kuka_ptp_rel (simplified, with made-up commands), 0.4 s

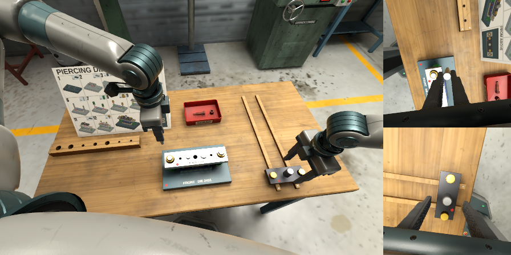R joints 95 58 -125 133 -110 66 -30, 416 -296 86, 0 0 -100, -95 -31 0, 76. L joints 100 42 -108 141 86 -78 27, 395 174 205, 0 1 -100, 95 31 0, 18. Torso joints 856. Base. Head 12 56. Camera 125 14 688, 55 11 -83, 20 -98 0

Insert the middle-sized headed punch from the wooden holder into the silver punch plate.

R: PTP_REL {A1 -0.08, A2 -0.05, A3 -0.02, A4 0.03, A5 -0.13, A6 -0.01, A7 0.12}
L: PTP_REL {A1 -1.95, A2 -13.88, A3 2.31, A4 -4.23, A5 0.12, A6 0.17, A7 9.88}
L: GRIP(0.0)
